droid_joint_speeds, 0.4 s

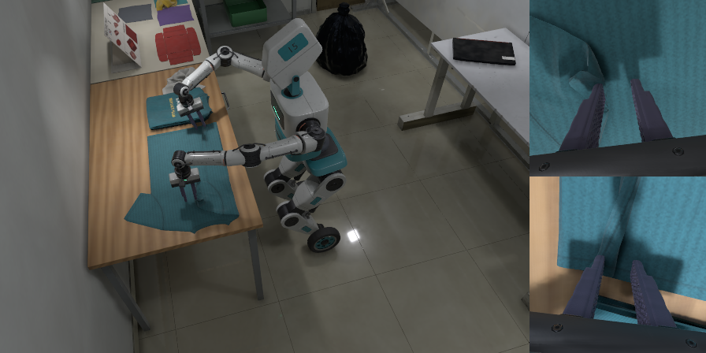R joints 109 37 -117 75 -65 90 -56, 505 -272 28, -20 0 -98, 98 -4 -20, 35. L joints 100 13 -112 37 112 -86 -71, 641 203 26, 1 0 -100, 100 -3 1, 35. Torso joints 226. Base. Camera 582 1517 1580, -15 -64 -75, -96 28 -5

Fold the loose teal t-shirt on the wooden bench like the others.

[0.01, 0.03, 0.02, 0.04, -0.20, -0.26, 0.03, 0.73, 0.00, -0.02, -0.02, -0.03, -0.06, 0.27, -0.01, 0.73, 0.002, 0.000, 0.000, 0.000]
